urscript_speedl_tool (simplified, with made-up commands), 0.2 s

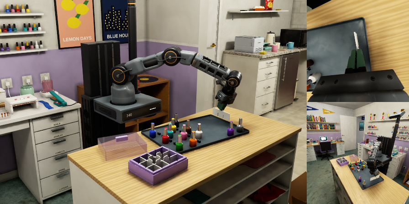R 368 521 1578, -22 91 36, 85 0 52, 2. Base. Camera 622, 0 30 95, 100 0 0

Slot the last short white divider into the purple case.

speedl(in_tool([0.041, -0.072, -0.169, -0.19, 0.01, 0.41]), a=5)
rq_move(255)
set_base([0.000, 0.000, 0.00])
